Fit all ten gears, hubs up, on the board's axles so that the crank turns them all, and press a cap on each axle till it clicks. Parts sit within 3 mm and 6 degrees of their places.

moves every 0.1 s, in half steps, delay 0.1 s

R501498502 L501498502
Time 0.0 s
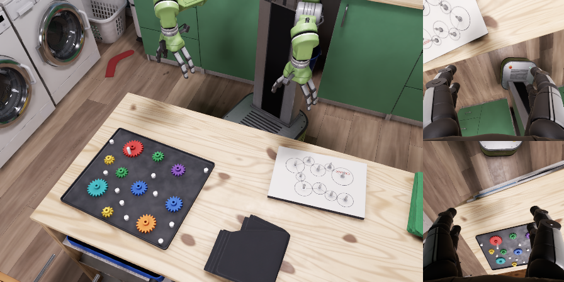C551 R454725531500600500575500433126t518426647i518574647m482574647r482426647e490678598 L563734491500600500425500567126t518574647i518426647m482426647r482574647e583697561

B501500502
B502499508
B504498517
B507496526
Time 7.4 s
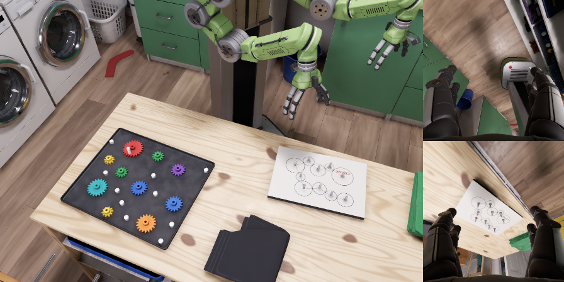C551 R571732474511596475592500540126t518426647i518574647m482574647r482426647e510706532 L662734538500600500414500450126t518574647i518426647m482426647r482574647e602697578

hold
R498504502 L498502500
R498514502e500514500 L498512500e500516500
R498528500e500528500 L498528502e500532500
R498542500e500542500 L498544502e500544500
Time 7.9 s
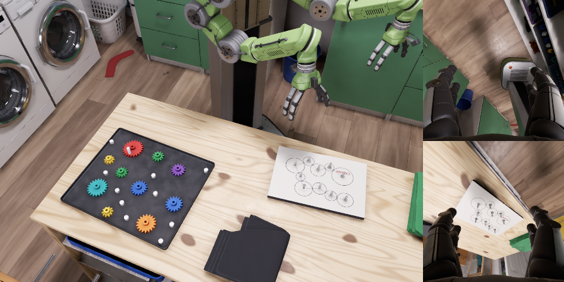C551 R571734474511596475592500540126t518426647i518574647m482574647r482426647e510707532 L662736538500600500414500450126t518574647i518426647m482426647r482574647e602698578

R498552500e500552500 L498552500e500552500
R498558502e498556502 L498558500e500556500
R498554502e498552500 L498552502e500554500
R498548502e500548500 L498548502e500550500
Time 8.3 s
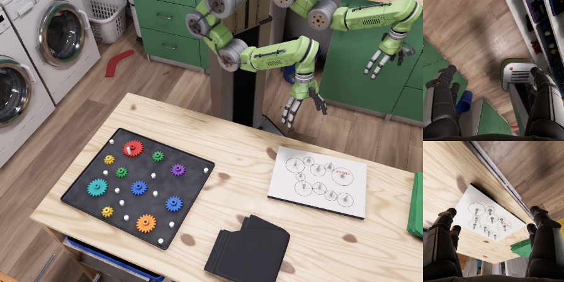C551 R571745474511596475592500540126t518426647i518574647m482574647r482426647e510717532 L662747538500600500414500450126t518574647i518426647m482426647r482574647e602709578

R498544500e502546500 L498544502e500546500
R498544500e502546500 L498544502e500544500
R498544500e500544500 L498544500e500544500
R498538502e500542500 L498540500e500542500
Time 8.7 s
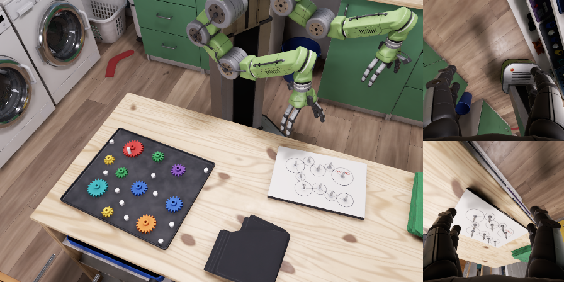C551 R571755474511596475592500540126t518426647i518574647m482574647r482426647e510727532 L662757538500600500414500450126t518574647i518426647m482426647r482574647e602719579

R498530502e502536498 L498530500e502534500
Re504522497 Le502520498
hold
hold
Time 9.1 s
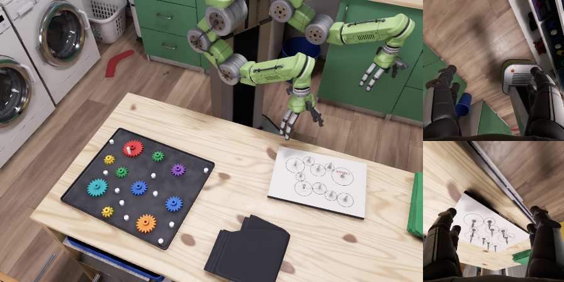C551 R571760474511596475592500540126t518426647i518574647m482574647r482426647e510735532 L662762538500600500414500450126t518574647i518426647m482426647r482574647e602726578

L498500502
hold
Rt500502500i500499500m500499500r500501500
R495498495500502500500t500507500i500493500m500493500r500507500
R490494486500504500500t500512500i500488500m500488500r500512500
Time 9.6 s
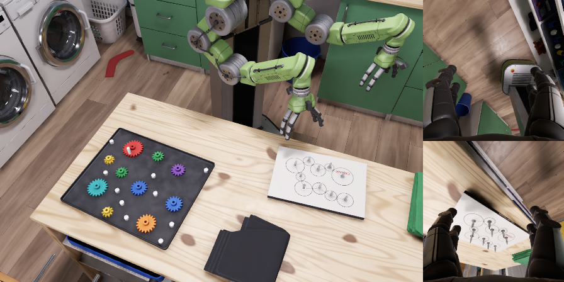C551 R571760474511596475592500540126t518428647i518573647m482573647r482427647e510735532 L662762538500600500414500450126t518574647i518426647m482426647r482574647e602726578

R476492467500508500500t500511500i500489500m500489500r500511500
R463492449500510500500t500508499i500490499m500490499r500510499
R447494434500514500500t500505500i500489500m500489500r500511500
R435496426500516500500t500505500i500489500m500489500r500511500
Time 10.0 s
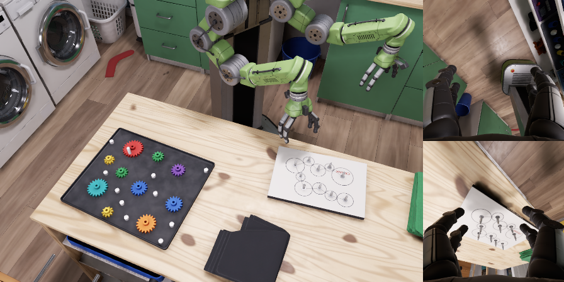C551 R566758466510596475594500535100t518441647i518557647m482557647r482443647e511734530 L662762538500600500414500450126t518574647i518426647m482426647r482574647e602726578

R422498430498518500500t500506500i500488500m500488500r500512500
R411500438498518500500t500507500i500489500m500489500r500511500
R404498447498518500500t500508500i500488500m500488500r500512500
R401498453500518502500t500509500i500488500m500488500r500512500
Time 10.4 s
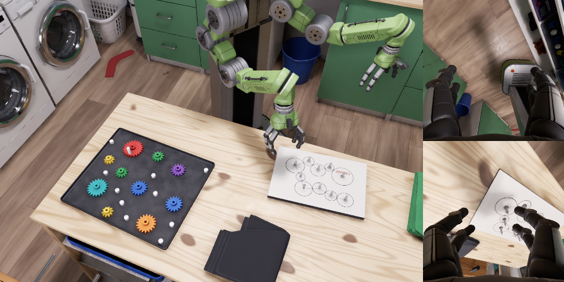C551 R549758451507596474597499523078t518449647i518543647m482543647r482457647e510734527 L662762538500600500414500450126t518574647i518426647m482426647r482574647e602726578

R398500460500518502500t500509500i500488500m500488500r500512500
R397500464498518502500t500509500i500488500m500488500r500512500
R395498467498518502500t500510500i500488500m500488500r500512500
R394498469500520502500t500512500i500494500m500494500r500506500
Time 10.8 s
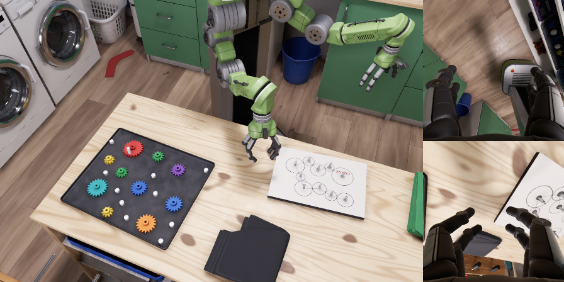C551 R528758443503596473599500510052t518461647i518529647m482529647r482471647e508734525 L662762538500600500414500450126t518574647i518426647m482426647r482574647e602726578

R394498469500520502500t500512500i500494500m500494500r500506500
R395500469500520502500t500512500
R397500464500520502500t500505498i500489497m500489497r500511497
R398500460498522500500t500501500i500499500m500499500r500501500
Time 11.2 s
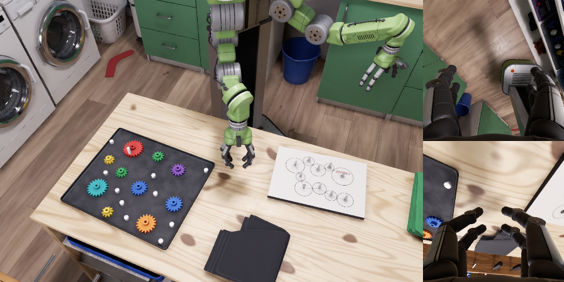C551 R506758436500597474600500497029t518476647i518521647m482521647r482479647e505733521 L662762538500600500414500450126t518574647i518426647m482426647r482574647e602726578

R401498455498520500500t500503499i500497499m500497499r500503499
R401498451500520502500t500512497i500487495m500487495r500513495
R402498449500520502500t500502501i500503501m500503501r500497501
R404500449498520502500
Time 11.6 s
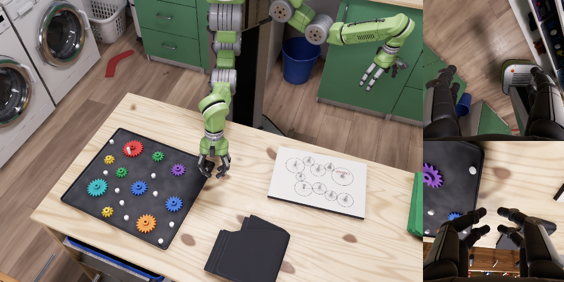C551 R486758427496597475598499482012t518483644i518512644m482512644r482488644e500732512 L662762538500600500414500450126t518574647i518426647m482426647r482574647e602726578

R404500449498520502500i500509503m500509503r500491503
R405504451498520502500
R411514452498518502500
R420524456498516500500
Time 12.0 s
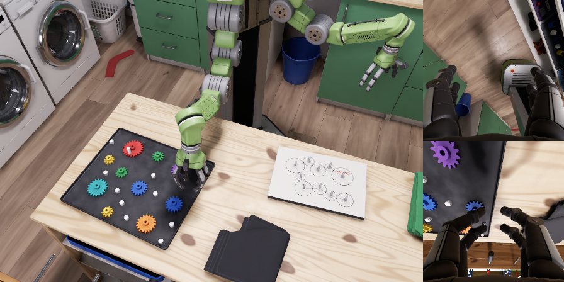C551 R466759416492597476595500469026t518479647i518520647m482520647r482480647e493729500 L662762538500600500414500450126t518574647i518426647m482426647r482574647e602726578

R440534467498514500500
R460540480498510502500
R482536491
R495524497
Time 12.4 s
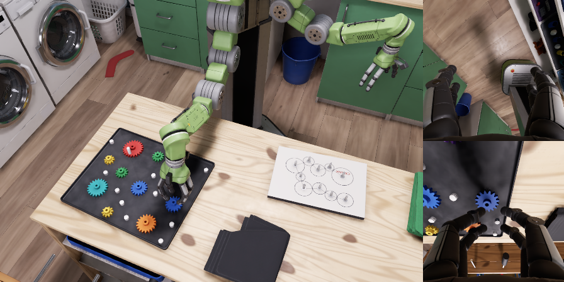C551 R454767410490597477592500461026t518479647i518521647m482521647r482479647e487729493 L662762538500600500414500450126t518574647i518426647m482426647r482574647e602726578

R500512502
R502504502 L500500502
hold
hold
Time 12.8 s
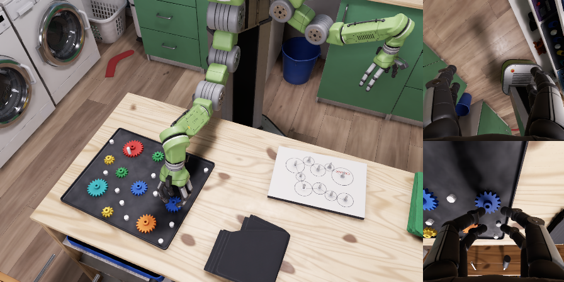C551 R454769409490597476592500461026t518479647i518521647m482521647r482479647e487731493 L662762538500600500414500450126t518574647i518426647m482426647r482574647e602726578

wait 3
R503498504
R503496504
R502496502
hold
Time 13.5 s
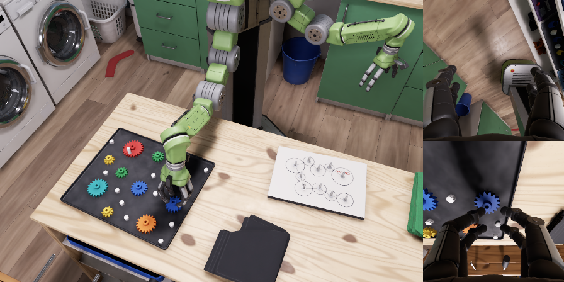C551 R454769409490597476592500461026t518479647i518521647m482521647r482479647e487731493 L662762538500600500414500450126t518574647i518426647m482426647r482574647e602726578

hold
R492500499
R483504497
R477516496
R479528497
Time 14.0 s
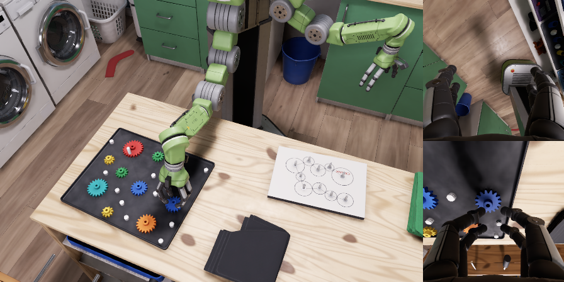C551 R453770409490597476592500461026t518479647i518521647m482521647r482479647e486731492 L662762538500600500414500450126t518574647i518426647m482426647r482574647e602726578

R488530500
R496526501t500504500i500497500m500497500r500503500
R500520502t500506500i500495500m500495500r500505500
R500516502t500502500i500499500m500499500r500502500
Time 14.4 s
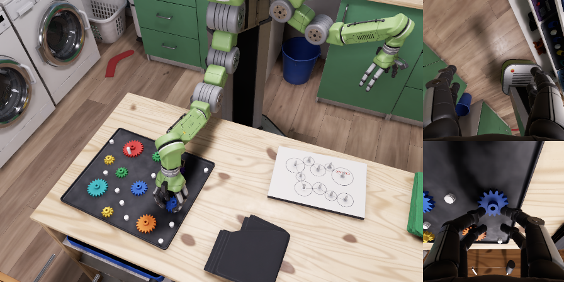C551 R450776408490597477592500461024t518480647i518520647m482520647r482480647e485732492 L662762538500600500414500450126t518574647i518426647m482426647r482574647e602726578

R501510504t500504498i500494498m500494498r500506498
Rt500504498i500494498m500494498r500506498
hold
hold
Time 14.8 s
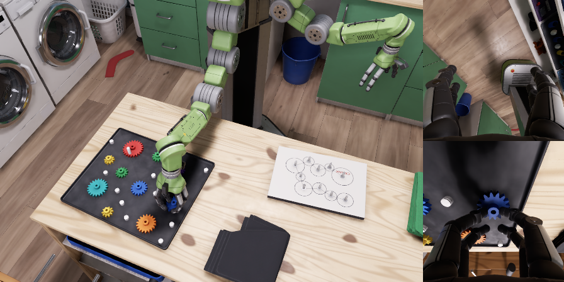C551 R450778408490597476592500461017t518484646i518517646m482514645r482486645e485733492 L662762538500600500414500450126t518574647i518426647m482426647r482574647e602726578

hold
R500500502
R500494502
R500486502
R500470502
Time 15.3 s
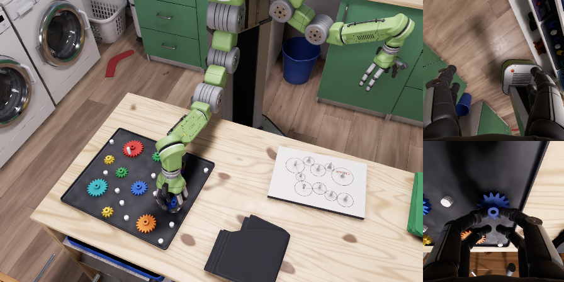C551 R450778408490597476592500461016t518484646i518516646m482512645r482488645e485733492 L662762538500600500414500450126t518574647i518426647m482426647r482574647e602726578

R502454502
R511436502500498500500
R523426502500496500500
R547436500500492500500
